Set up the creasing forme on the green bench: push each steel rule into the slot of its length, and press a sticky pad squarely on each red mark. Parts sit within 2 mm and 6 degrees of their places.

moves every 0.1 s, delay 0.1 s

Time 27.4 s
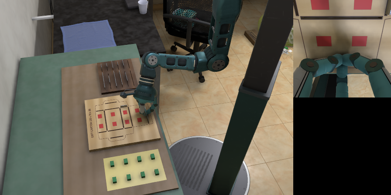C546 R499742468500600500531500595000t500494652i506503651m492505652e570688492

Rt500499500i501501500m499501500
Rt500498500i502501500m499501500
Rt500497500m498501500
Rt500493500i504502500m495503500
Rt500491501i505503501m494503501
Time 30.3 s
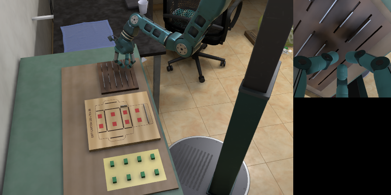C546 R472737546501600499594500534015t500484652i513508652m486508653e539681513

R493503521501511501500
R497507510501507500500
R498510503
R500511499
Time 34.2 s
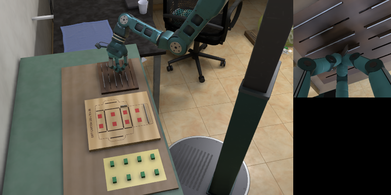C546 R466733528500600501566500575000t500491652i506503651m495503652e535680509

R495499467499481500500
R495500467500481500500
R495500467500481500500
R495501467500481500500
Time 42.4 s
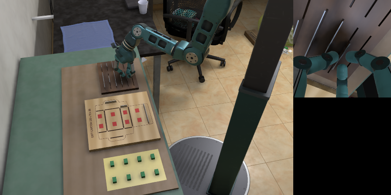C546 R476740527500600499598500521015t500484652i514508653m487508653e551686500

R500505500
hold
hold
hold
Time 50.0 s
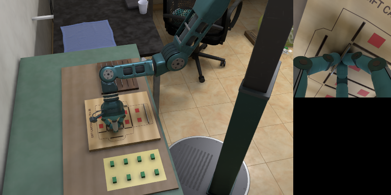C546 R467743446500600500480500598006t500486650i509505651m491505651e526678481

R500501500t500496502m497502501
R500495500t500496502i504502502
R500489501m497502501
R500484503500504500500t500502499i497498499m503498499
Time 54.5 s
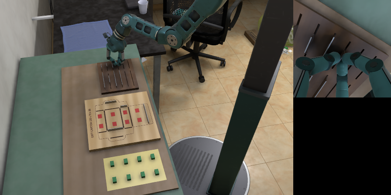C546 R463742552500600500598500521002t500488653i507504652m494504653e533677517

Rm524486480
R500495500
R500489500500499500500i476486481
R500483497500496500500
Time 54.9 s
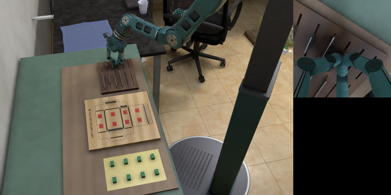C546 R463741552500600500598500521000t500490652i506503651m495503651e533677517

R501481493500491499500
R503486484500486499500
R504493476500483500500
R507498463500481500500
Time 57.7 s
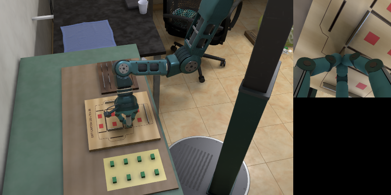C546 R480738449500600500479500598000t500490652i506503651m495503651e540684484

R500500500
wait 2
R501501500
R501502500
R501502500
R500503500
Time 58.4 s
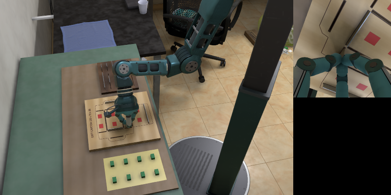C546 R480739449500600500479500598000t500490652i506503651m495503651e540684484

R500504500
R500504500
hold
R500501500
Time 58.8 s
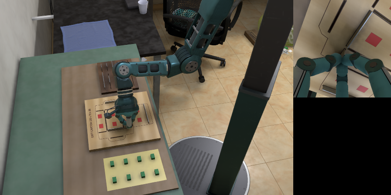C546 R480740449500600500479500598000t500490652i506503651m495503651e540684484

hold
hold
R500502500
R500505500
R500506500
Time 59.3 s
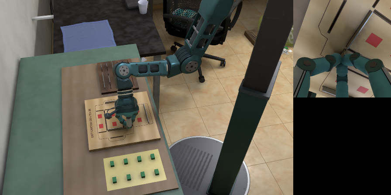C546 R480741449500600500479500598000t500490652i506503651m495503651e540684484

R500505500
hold
hold
Rt500515491i481489486m519489486
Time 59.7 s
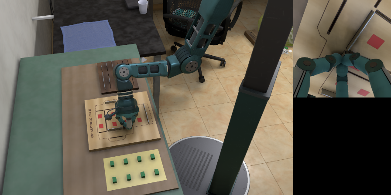C546 R480742449500600500479500598000t500490652i506503651m495503651e540684484

Rt500505497i493496496m507496496
R500502500t500499500i501500500m499500500
Rt500499500
Rt500499500i501501500m498501500
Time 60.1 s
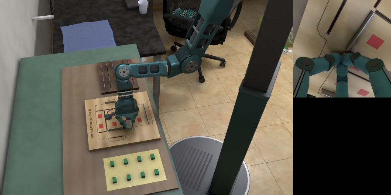C546 R480742449500600500479500598003t500488652i507504652m493504652e540684484

Rt500498500i502501500m498501500
Rt500496500i503502500m496502500
Rt500495500i504502500m496502500
Rm496502500
Rt500496501
R500500500i503502501m497502501
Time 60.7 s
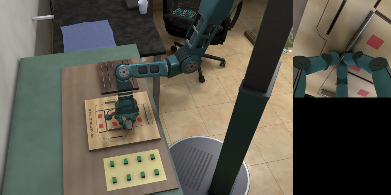C546 R480743449500600500479500598008t500485651i510506651m490506651e540684484

R500495500m498501501
R500489501t500497501m498501501
R500485503500504500500t500503499i497498498m503498498
R499485507500509500500t500507498i492495496m508495496
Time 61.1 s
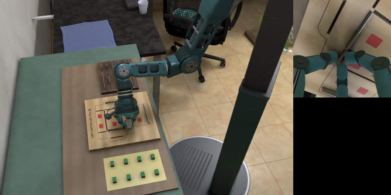C546 R480741449500600500479500598014t500482652i512507652m488507652e540684484

R497490515500514500500t500499501i501501501m499501501
R494495524500517500500t500500501i499500500m501500500
R491498536501519499500t500498502i506503503m494503503
R488498545501519500500
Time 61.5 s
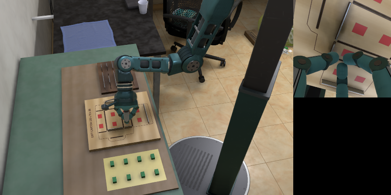C546 R479736455500600500497500600009t500484652i510506651m490506651e543685487

R487498549500519500500
R488499550500519500500
R488499550501519500500
R488499549501519500500
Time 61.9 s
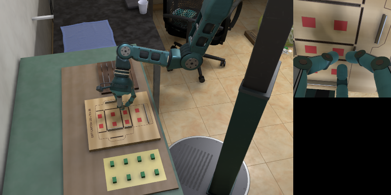C546 R474735477500600499528501596015t500484653i513508653m486508653e544685493

R487499549501519500500
R488500549501519500500
R487500550501519500500
R488501550500519500500
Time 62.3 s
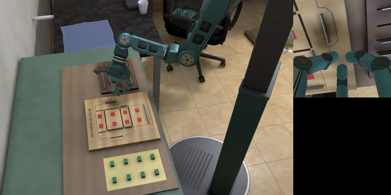C546 R469735498500600500553500585015t500484653i514508653m486508653e541684498

R488501549501520501500
R488501549501520501500
R487501549501519500500
R487502550501519500500
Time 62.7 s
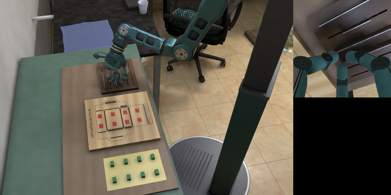C546 R465736516500600500572500569015t500484653i514508653m486508653e538682503

R487502549501519500500
R488502549501519500500
R489502546500519501500
R490503540500519501500
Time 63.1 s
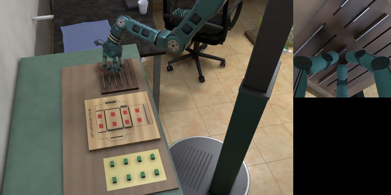C546 R460736537501600500589499547015t500484653i514508653m486508653e532678512

R492502530501517500500
R495502520501514500500
R498507509501508500500
R500511503
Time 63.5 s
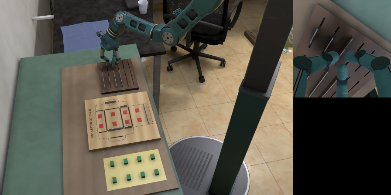C546 R456738550500600499597500524015t500484653i514508653m486508653e528674518

R500511499
R500508500
R500504500
hold
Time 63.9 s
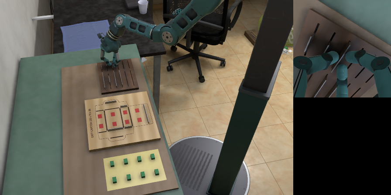C546 R456742551501600500598499521015t500484653i514508653m486508653e527674518

hold
Rt500504500i497498500m503498500
Rt500506500i495497500m505497500
Rt500506500
Rt500506500i495497500m505497500
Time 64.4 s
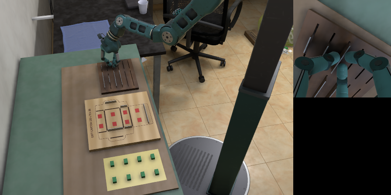C546 R456742551500600500598500521009t500488653i511507653m489507653e527674518

Rt500501499i495497499m501499499
Ri494497499
Rt500511494i489494493m511494493
Rt500520490i482489487m520488487
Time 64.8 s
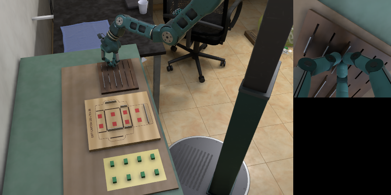C546 R456742551500600500598500521003t500489653i507504653m491505652e527674518

Rt500525485i476486480m525485481
R500495500m523486483
R500489499500499501500i477486481
R500483497500496501500t500523486m522487483
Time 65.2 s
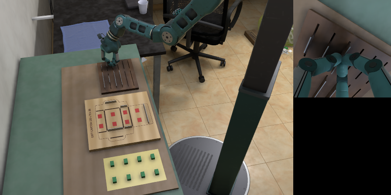C546 R456741551500600500598500521000t500491653i506503652m494503651e527674518

R501480494500491500500i478486481m522486483
R501485488500486500500
R501493481500483500500i478486482m522486483
R501498473500481499500i478486482m521486483
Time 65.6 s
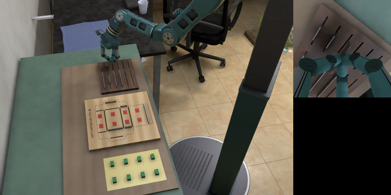C546 R457734547499600500593501536000t500491653i506503652m494503651e528675516

R502498467500480499500i478486482m521486483
R503498464499481500500i478485482m521486483
R503498464499481500500i478485482m521485483
R502498464499481500500i479485482m521485483
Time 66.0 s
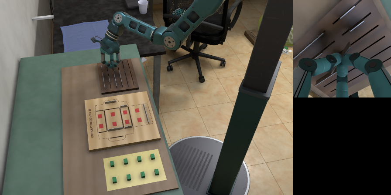C546 R457733534500600500580500560000t500491653i506503652m494503651e529677511

R502499464500481499500i479485482m521485483
R503499463500481500500i479485482m521485483
R503499464500481500500i479485482m521485483
R503500463499481500500i479485482m521485483
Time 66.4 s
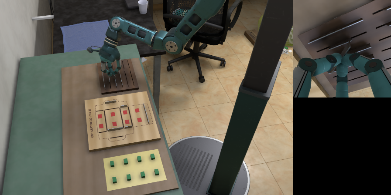C546 R458733519500600501561500580000t500491653i506503652m494503651e530679506

R502500464499481499500i479484482m521485483
R503501464499481499500i479484482m520484483
R502501464500481500500i479484482m520484483
R502501464500481500500i479484482m523486482
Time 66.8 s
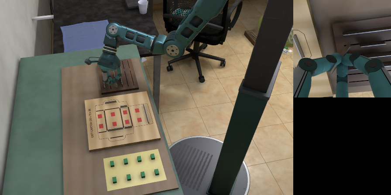C546 R459733504500600500537500593000t500491653i506503652m494503651e529679501

R503501464500480500500i480484482
R503501464499480500500i480484482
R502502464499481500500i480484482
R502502466499481500500i480484482
